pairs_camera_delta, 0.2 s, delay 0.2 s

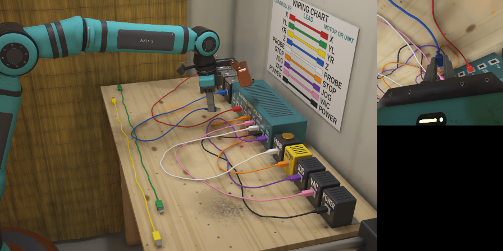R 75 -62 1495, 14 88 45, 8 -47 88, 16. Camera 1587, 0 -88 -48

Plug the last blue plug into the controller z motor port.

position x=+32 y=-48 z=+108 rotation rx=+0.4 ry=-14.9 rz=-8.0 grip=-16
